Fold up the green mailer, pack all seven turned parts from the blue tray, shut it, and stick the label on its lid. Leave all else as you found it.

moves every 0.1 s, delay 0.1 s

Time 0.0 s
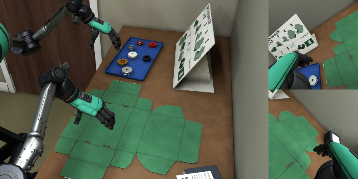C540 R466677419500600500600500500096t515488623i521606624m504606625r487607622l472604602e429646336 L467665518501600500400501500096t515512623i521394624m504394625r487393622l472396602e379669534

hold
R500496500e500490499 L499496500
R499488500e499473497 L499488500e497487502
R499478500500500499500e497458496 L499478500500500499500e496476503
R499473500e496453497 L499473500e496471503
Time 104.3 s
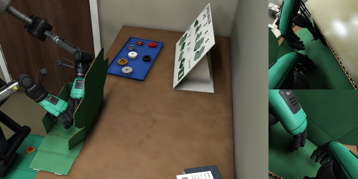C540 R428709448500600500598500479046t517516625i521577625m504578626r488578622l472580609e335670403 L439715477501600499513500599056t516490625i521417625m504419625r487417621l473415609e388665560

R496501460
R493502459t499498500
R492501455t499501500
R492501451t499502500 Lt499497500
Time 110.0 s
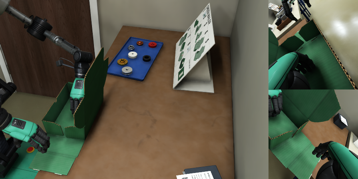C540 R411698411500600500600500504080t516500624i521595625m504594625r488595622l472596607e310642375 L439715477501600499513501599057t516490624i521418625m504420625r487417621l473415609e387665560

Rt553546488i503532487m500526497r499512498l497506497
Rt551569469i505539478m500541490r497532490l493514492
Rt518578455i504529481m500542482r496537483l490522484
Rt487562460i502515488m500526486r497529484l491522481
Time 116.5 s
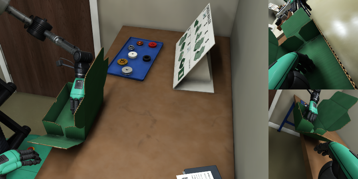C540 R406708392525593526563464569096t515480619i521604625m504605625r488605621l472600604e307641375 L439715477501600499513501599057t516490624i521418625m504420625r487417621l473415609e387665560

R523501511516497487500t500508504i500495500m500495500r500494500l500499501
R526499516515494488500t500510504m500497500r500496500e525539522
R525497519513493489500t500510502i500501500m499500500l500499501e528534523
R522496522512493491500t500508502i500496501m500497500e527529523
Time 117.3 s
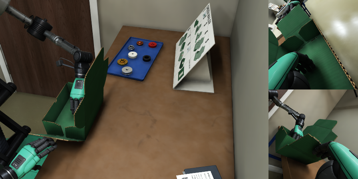C540 R422704409543566561538425555083t515497625i521595626m504595625r488597621l472597606e323663390 L439715477501600499513501599057t516490624i521418625m504420625r487417621l473415609e387665560

R511490528509495495500t500497499i500502500m500502500e512514518
R512492528509495494500
R511494529510495494500
R512495530509494495500i501505499
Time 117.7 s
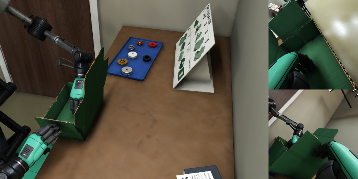C540 R426699421543554572527416547080t515500625i521594626m504596625r488597621l472597606e329668398 L439715477501600499513501599057t516490624i521418625m504420625r487417621l473415609e387665560

R512498531508494496500
R512500530505494497500
R510502527501494500500i500502499
R509504523495493502500
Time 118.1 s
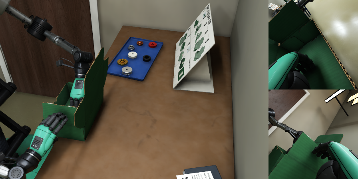C540 R430698433539544581519410540084t515497624i521597625m504597625r488597621l472597606e337670404 L439715477501600499513501599057t516490624i521418625m504420625r487417621l473415609e387665560

R508505517489492505500
R507507512485492506500i501500500e511488492
R506509505483492506500i500498500
R504510500484492506500i500498501
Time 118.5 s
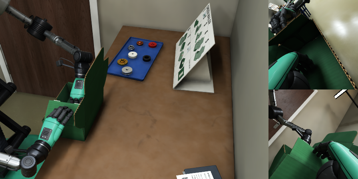C540 R432700439528558577519419555085t515497624i522598625m504597625r488597621l472597606e342666403 L439715477501600499513501599057t516490624i521418625m504420625r487417621l473415609e387665560

R503507498489494504500
Rm501497501
Ri499497500m501496500
hold
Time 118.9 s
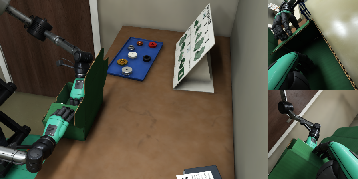C540 R432702439520568570518427566086t515497624i521598625m504599625r488597621l472597606e345664402 L439715477501600499513501599057t516490624i521418625m504420625r487417621l473415609e387665560

R502502500499500501500t500503500i500499500m500499500r500497500
R502504502493500502500t500508500m500501500r500491500l500496502
R501505504487500504500t500512500r500487500l501493503
R501506505484500505500t500504500i500498500m500499500r500498500l501496502
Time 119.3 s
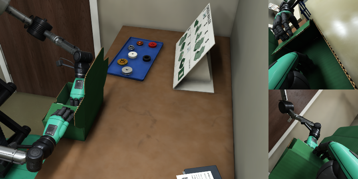C540 R432703439519573566519431570080t515503625i521597625m504598625r488591621l472595607e344663400 L439715477501600499513501599057t516490624i521418625m504420625r487417621l473415609e387665560

R501506505485500505500t500505500i500492501m500495500r500498500
R501505503490500503500t500504500m500494500r500499500l500498501
Ri500493500
R502502500t500504500i500494500m500496500l500497501
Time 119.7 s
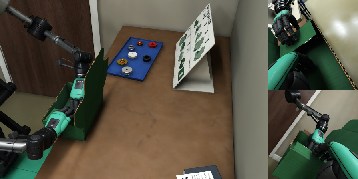C540 R432705440515584552522446581068t515510625i521592626m504594625r487589621l473591609e343661398 L439715477501600499513501599057t516490624i521418625m504420625r487417621l473415609e387665560

Rt500504500i500494500m500496500r500498500l500497500
Rt500504500i500493500m500495500l500496500
Rt500504500i500493500
R501503499496500501500t500503500i500493500m500496500r500498500l500498500
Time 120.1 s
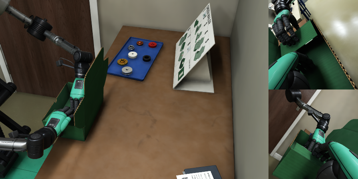C540 R432705441515584552522446581061t515514625i521589625m504590625r487588621l473586609e343661398 L439715477501600499513501599057t516490624i521418625m504420625r487417621l473415609e387665560

R501508499488500503500t500503499i500493500m500495500l500498500
R502511500481500505500t500503499i500493500l500497500
R502513500478500506500t500503500i500493500m500495500r500499500l500497500e506486491
R502512500478500506500t500503500i500494500m500496500r500499500l500497500
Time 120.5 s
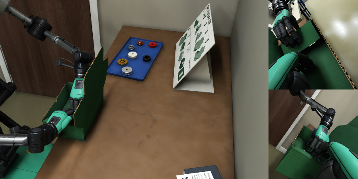C540 R432708440510593536525462589052t515518624i521584625m504586625r487586621l473583609e344658395 L439715477501600499513501599057t516490624i521418625m504420625r487417621l473415609e387665560

R502511500479500506500t500503500i500494500m500496500l500497500
R502509501479500506500t500503500i500494500m500496500r500499500l500497500
R502508502478500506500t500503500i500495500r500499500l500497500
R502507502478500506500t500503500i500495500m500497500l500497500
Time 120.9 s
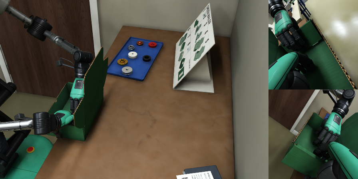C540 R432712440502600507527493596044t515521624i521579625m504581625r487585621l473579609e349653395 L439715477501600499513501599057t516490624i521418625m504420625r487417621l473415609e387665560

R502506502478500506500t500503500i500495500m500497500r500499500l500497500
R503505501482500505500t500503500m500497500l500497500
Rt500503500i500496500m500497500l500497500
R502502500t500503500i500496500m500497500r500499500l500497500
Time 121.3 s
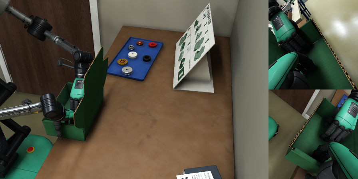C540 R432714440495598480526521594036t515525624i521575625m504578625r487584621l472575609e355650397 L439715477501600499513501599057t516490624i521418625m504420625r487417621l473415609e387665560

R501502499t500503499i500496500m500497500
Rt500503499i500495499m500497499l500498500
Rt500503499r500499500l500498500
R501502499499499501500m500498500l500498500
